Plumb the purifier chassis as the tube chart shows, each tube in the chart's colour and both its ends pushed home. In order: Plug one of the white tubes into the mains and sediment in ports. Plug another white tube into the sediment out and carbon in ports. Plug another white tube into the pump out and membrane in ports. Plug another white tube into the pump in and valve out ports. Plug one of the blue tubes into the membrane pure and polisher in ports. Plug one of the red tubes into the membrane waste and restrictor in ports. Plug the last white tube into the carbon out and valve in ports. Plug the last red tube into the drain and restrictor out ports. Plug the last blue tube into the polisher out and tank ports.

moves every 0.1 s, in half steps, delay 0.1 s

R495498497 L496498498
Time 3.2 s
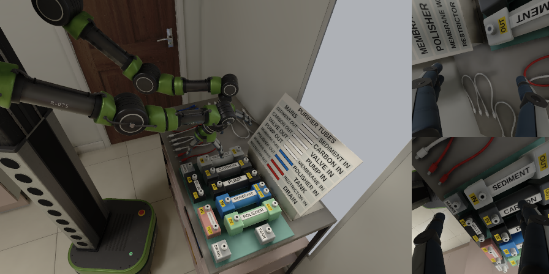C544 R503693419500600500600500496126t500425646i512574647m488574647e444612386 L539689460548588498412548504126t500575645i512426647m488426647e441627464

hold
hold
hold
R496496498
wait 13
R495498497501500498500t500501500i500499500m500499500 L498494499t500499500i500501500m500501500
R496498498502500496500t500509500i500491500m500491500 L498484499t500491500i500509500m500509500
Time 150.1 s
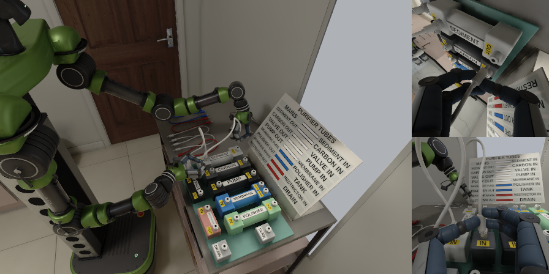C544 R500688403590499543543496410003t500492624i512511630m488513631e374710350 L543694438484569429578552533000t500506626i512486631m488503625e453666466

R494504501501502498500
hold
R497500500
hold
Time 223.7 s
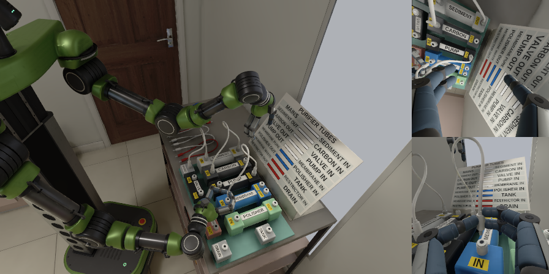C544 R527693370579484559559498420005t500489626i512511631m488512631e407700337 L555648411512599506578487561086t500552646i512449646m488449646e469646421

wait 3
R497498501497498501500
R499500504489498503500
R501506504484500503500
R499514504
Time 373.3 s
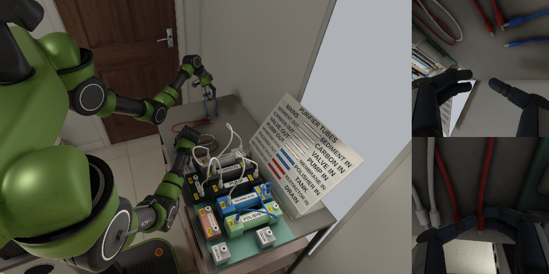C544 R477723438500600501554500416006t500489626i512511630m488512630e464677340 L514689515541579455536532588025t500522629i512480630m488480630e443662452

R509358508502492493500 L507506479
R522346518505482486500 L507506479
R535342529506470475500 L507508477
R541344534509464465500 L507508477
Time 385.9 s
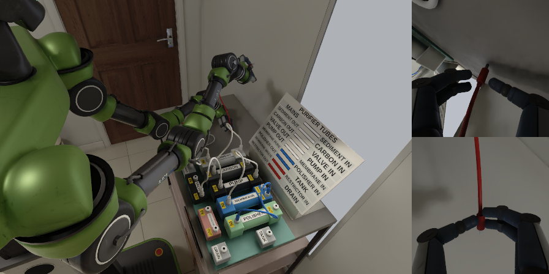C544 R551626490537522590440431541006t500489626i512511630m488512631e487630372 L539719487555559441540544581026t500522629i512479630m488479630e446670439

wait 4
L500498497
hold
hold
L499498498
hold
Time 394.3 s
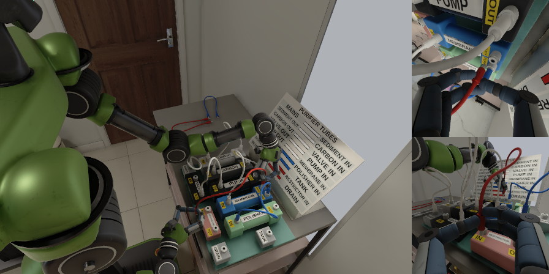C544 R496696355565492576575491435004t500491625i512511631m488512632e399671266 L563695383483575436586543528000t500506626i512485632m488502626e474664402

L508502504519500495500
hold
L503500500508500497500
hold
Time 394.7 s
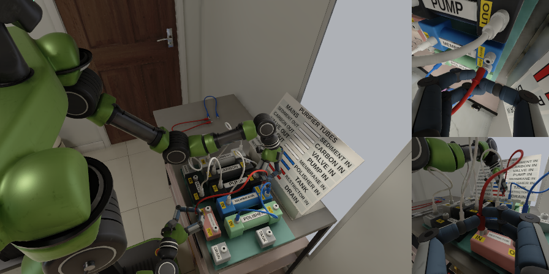C544 R496696355565492576575491435004t500491625i512511631m488512632e399671266 L565695384485581443587538531000t500506626i512485632m488502626e474664400

hold
hold
hold
L500504500499500498500
L500510500499500496500
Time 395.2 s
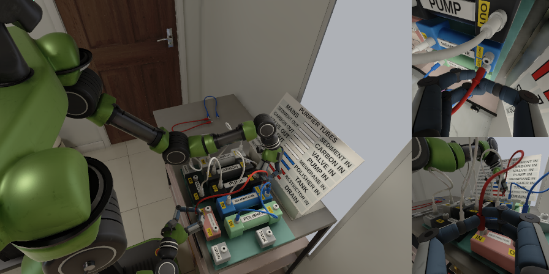C544 R496696355565492576575491435004t500491625i512511631m488512632e399671266 L565695384486581444587537532000t500506626i512485632m488502626e474664400

L500516500
L499516498
L497518500
L497522500
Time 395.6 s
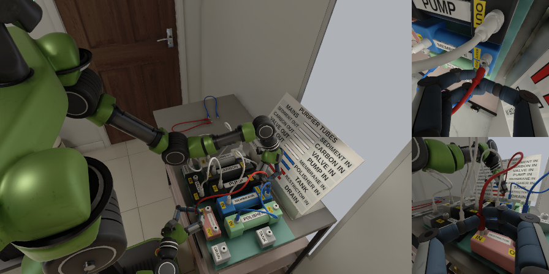C544 R496696355565492576575491435004t500491625i512511631m488512632e399671266 L565697384487582443588535531000t500506626i512485632m488502625e473665400

L497522500
L497518500
L497514500
L496512498
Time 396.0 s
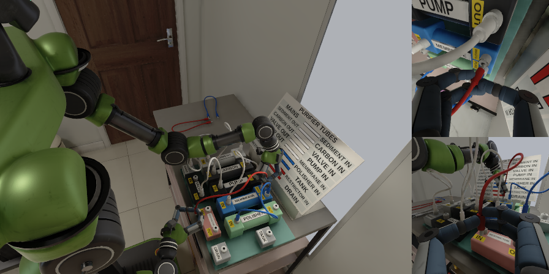C544 R496696355565492576575491435004t500491625i512511631m488512632e400671266 L566698384488582444588535531000t500505625i512483631m488502625e473665400

hold
L494510499
hold
hold
hold
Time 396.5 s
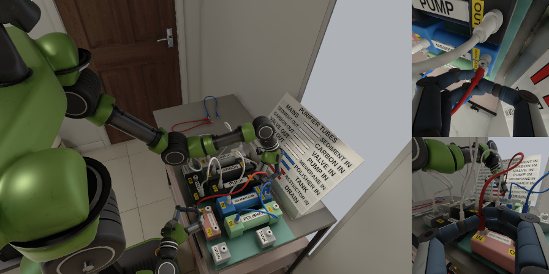C544 R496696355565492576575491435004t500491625i512511631m488512632e400671266 L566698384488582444588535532000t500505625i512484631m488502625e473665400

L496502498
L494494499
L494490499
L492486499
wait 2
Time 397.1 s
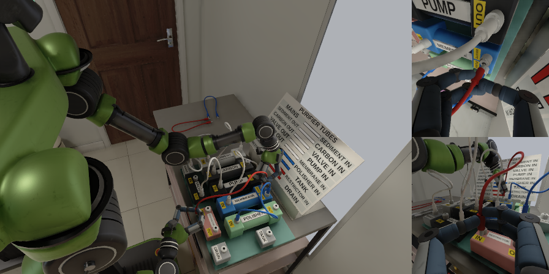C544 R496696355565492576575491435004t500491625i512511631m488512632e399671266 L565697384487582444588536531000t500505625i512484632m488503625e473665400

hold
hold
hold
hold
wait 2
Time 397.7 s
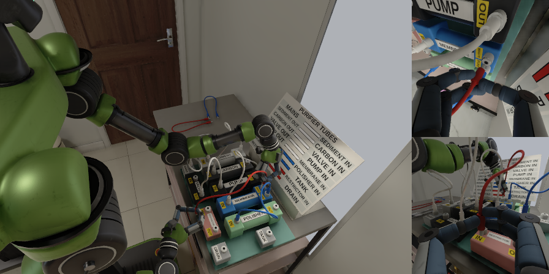C544 R496696355565492576575491435004t500491625i512511631m488512632e399671266 L565696384487582444588536531000t500505625i512484632m488503625e473665400

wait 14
L498502501
L498506501
L498512501
L498514501
L498516501
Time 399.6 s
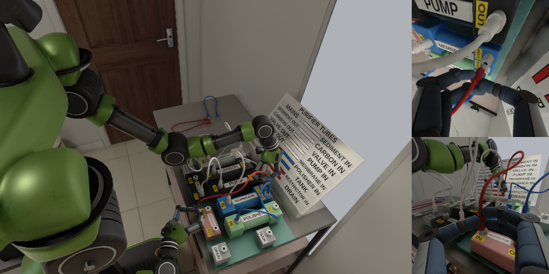C544 R496696355565492576575491435004t500491625i512511631m488512632e399671266 L565698384487582444588536531000t500505625i512484632m488503625e473666400

L500514500
L497516500
hold
L497510500
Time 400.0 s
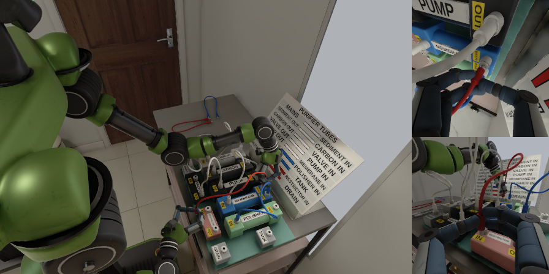C544 R496696355565492576575491435004t500491625i512511631m488512632e399671266 L565699384488582443588535531000t500505625i512484632m488503625e473666400

L497504500
L497504500
L496506498
hold
hold
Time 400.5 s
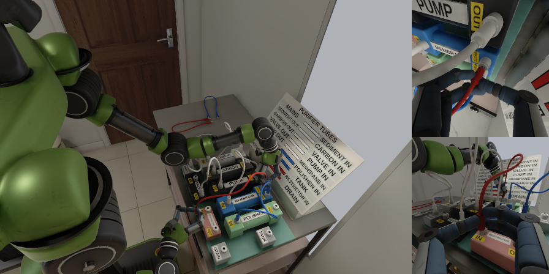C544 R496696355565492576575491435004t500491625i512511631m488512632e400671266 L565700384487582444588535532000t500505625i512484632m488503625e473666400

L497502500t500482486i500524486m500508495
L498500501t500490492i500519490m500500499
L498498501t500504500i500506496m500487503
Lt500514504i500498499m500481505
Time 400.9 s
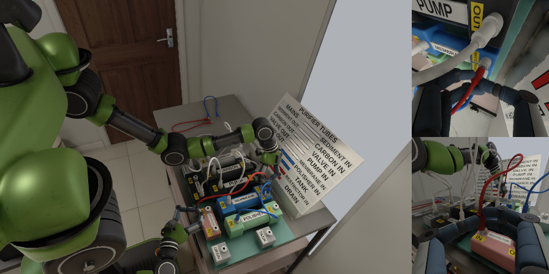C544 R496696355565492576575491435004t500491625i512511631m488512632e400671266 L565700384487582444588536531000t500506625i512484631m488499626e473666400

L498496501505500496500t500515504i500496499m500482505
L498494501512498493500t500513504i500496500m500486504
L496486501526498488500t500505501m500490502
L492480503541498484500t500501500m500497500
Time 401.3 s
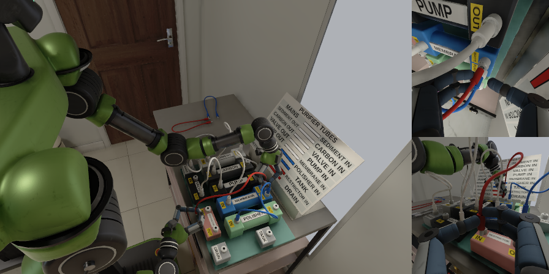C544 R496696355565492576575491435004t500491625i512511631m488512632e399671266 L565699384489584446589533533023t500521630i512480631m488481631e472666400

L491476502557498479500t500499500
L490476500570496473500m500502500
L492478499576496471500i500501500
L493484498573496471500
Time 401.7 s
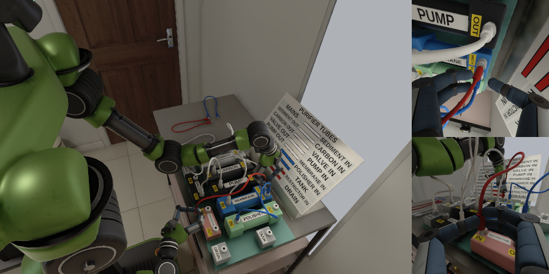C544 R496696355565492576575491435004t500491625i512511631m488512632e399671266 L564696386502598479591507542023t500521630i512480631m488480631e466671391

L500488500557498479500
L508492504537498486500
L515492509
L520494512509500495500
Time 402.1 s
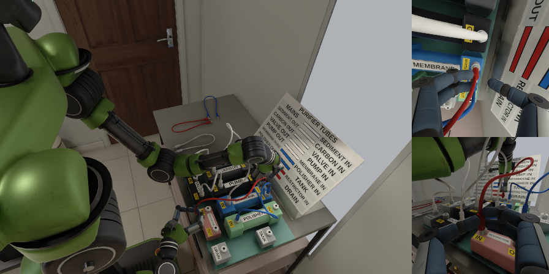C544 R496696355565492576575491435004t500491625i512511631m488512632e400671266 L566695386512599504590488542022t500520630i512481631m488481631e463673386

L523496513
L521498511502500499500
L515502509
L506506505m500501499
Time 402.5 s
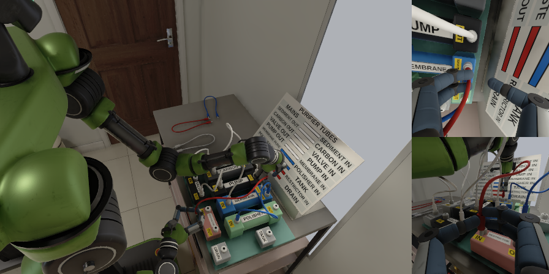C544 R496696355565492576575491435004t500491625i512511631m488512632e400671266 L569695388513599505590486542023t500520630i512481631m488480631e466672386

L500508503
L498510501
L496520501m500501500
L497530502
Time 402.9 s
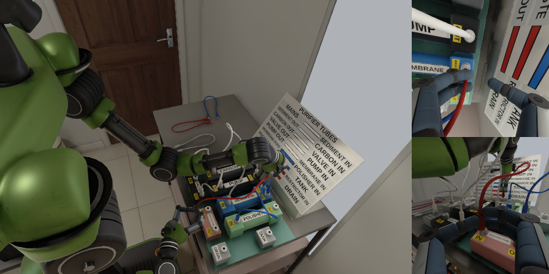C544 R496696355565492576575491435004t500491625i512511631m488512632e399671266 L569696388513599505590486542022t500520630i512481631m488481630e465672387

L494534502
L492540503
L492544503m500498502
L492548503i500496503m500495504
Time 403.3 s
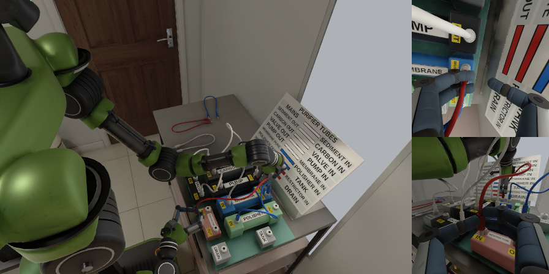C544 R496696355565492576575491435004t500491625i512511631m488512632e400671266 L569699388513599505590486542018t500520630i512484628m488486627e465672387

L494540502i500495504m500494505
L494540502i500494505m500492507
Li500492506m500491508
Li500491506m500489509
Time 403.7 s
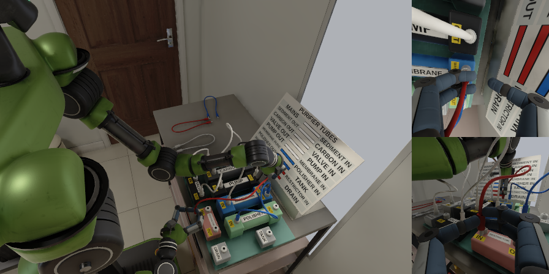C544 R496696355565492576575491435004t500491625i512511631m488512632e400671266 L569699388513599505590486542017t500520630i512486627m488487626e465672387

Li500490507m500488509
Li500490507m500487510
Li500489507m500486510
Li500488507m500485510
Li500488507m500484510
L494534502i500487507m500483510
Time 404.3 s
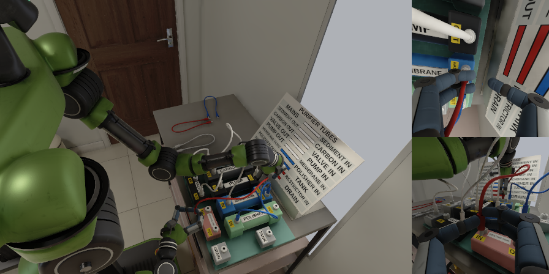C544 R496696355565492576575491435004t500491625i512511631m488512632e400671266 L569699389513599504590487542019t500520630i512484629m488485628e465672387

L494524499i500487507m500482510
L494514499502500499500i500487507m500482510
L494506499i500487506m500482510
L490500497499500498500m500482509
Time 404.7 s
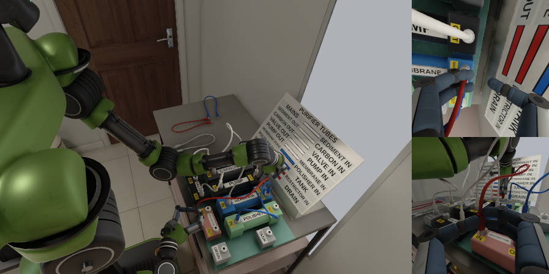C544 R496696355565492576575491435004t500491625i512511631m488512632e400671266 L570698389513599504590487542021t500520630i512481632m488483631e466672387

L486496495m500483507
L479492493i500492502
L475490491i500494501m500487503
L473488491i500497500m500489502
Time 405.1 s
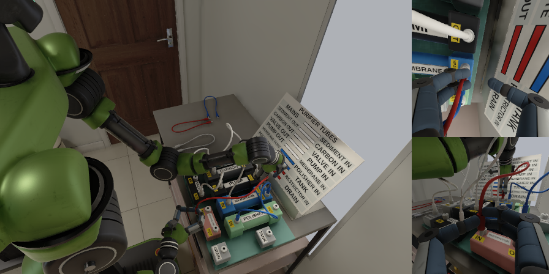C544 R496696355565492576575491435004t500491625i512511631m488512632e399671266 L569697388513599503590487542028t500520630i512475634m488476636e465673387

L472488494i500499499m500492500
L479486496i500504497m500499498
Li500507497m500509496
Li500507497m500512495
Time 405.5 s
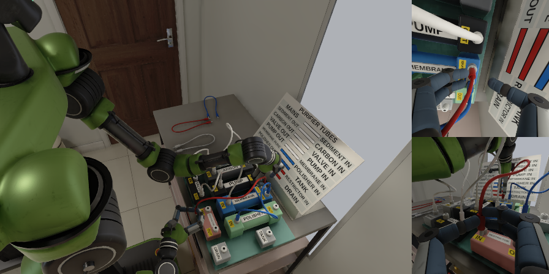C544 R496696355565492576575491435004t500491625i512511631m488512632e399671266 L565695387513599503590487542031t500520630i512475633m488469636e462674387

Lm500510496
hold
hold
L496498501503500500500t500504500i500496500m500497499
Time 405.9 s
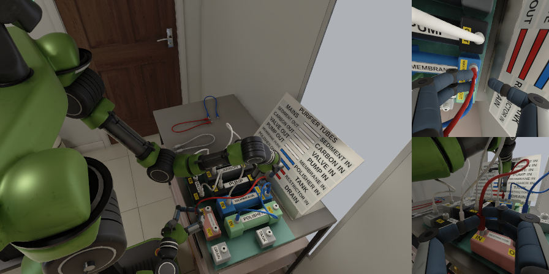C544 R496696355565492576575491435004t500491625i512511631m488512632e399671266 L565695387513599504590487542023t500520630i512481631m488480631e462674387

L494498502t500513500i500487500m500488499
L494498505t500520511i500480511m500480511
L493496508t500525516i500479515m500479515
R500500503 L493490513t500519512i500484511m500484511
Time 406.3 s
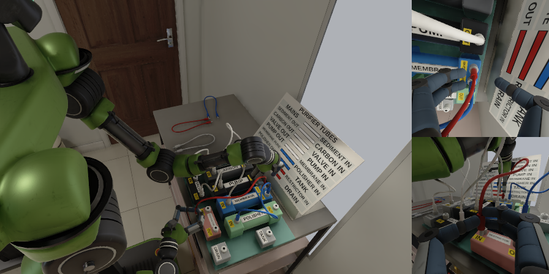C544 R496696355565492576575491435004t500491625i512511631m488512632e399671266 L565695388513599505590486542063t500541640i512461641m488461641e462674387

R502498506502500499500 L491484517t500511506i500488506m500488506
R507498509504500499500 L490478520
R513496513504498499500 L490474523
R515496516506498498500 L492466522
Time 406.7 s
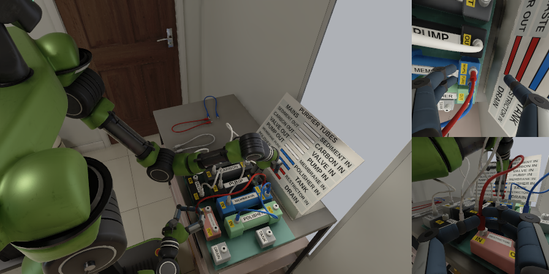C544 R497696356565491576575492435004t500491625i512511631m488512632e401672266 L564692391513599505590486542086t500552646i512449647m488449647e462674388

R520494520506498495500 L495458519
R523496523506498495500 L495450514
R524496524506498495500 L499440508
R524496524508498497500 L498416504
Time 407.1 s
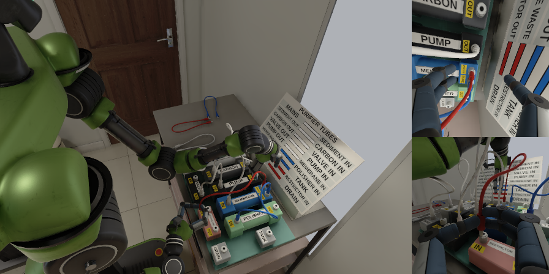C544 R501696359564488576576492435004t500491625i512511631m488512632e405675266 L563686393513599505590486542086t500552646i512449647m488449647e463673388

R520498522508498497500 L498390501500500497500
R519500521506498498500 L496364501500500487500
R516502518506498498500 L494350499501502472500
R514504515 L493356501500502452500
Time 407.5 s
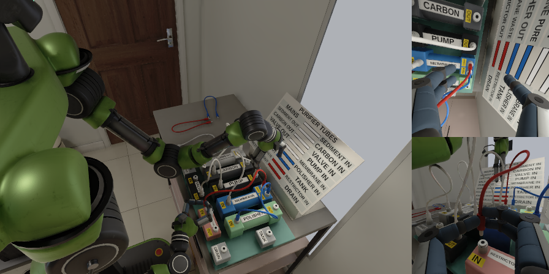C544 R505695363563484576576494436004t500491625i512511631m488512632e411679268 L564666393519598505589481542086t500552646i512449647m488449647e470668388

R511506511504498499500 L492372499501502436500
R507510509 L490396500500502429500
R505510506 L488416501500502429500
R501512504502500499500 L488434501501504436500
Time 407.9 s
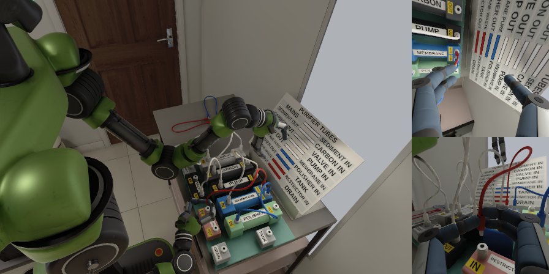C544 R506697364562482576577495436004t500491625i512511631m488512632e414680269 L563648393551586505577452541086t500552646i512449647m488449647e464673388

R500512503 L490450500501504446500
R498510501 L492464499499502460500
R498508501 L493474501501502472500
R497506500
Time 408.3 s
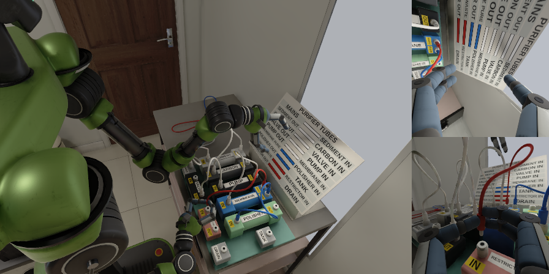C544 R507698364562481576577495436004t500491625i512511631m488512632e415681269 L563641393571571504564434540086t500552646i512449647m488449647e456678389

L496490501500500490500
hold
hold
hold
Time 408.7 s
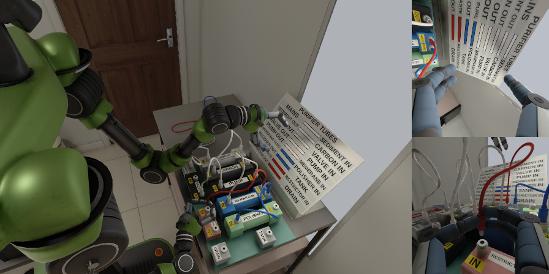C544 R507699364562481576577495436004t500491625i512511631m488512632e415681269 L563640393574568504561431540086t500552646i512449647m488449647e455679389

hold
R500504500496500501500
R500510500488500501500
R500510500487500503500
R498506501490500503500
R498504501
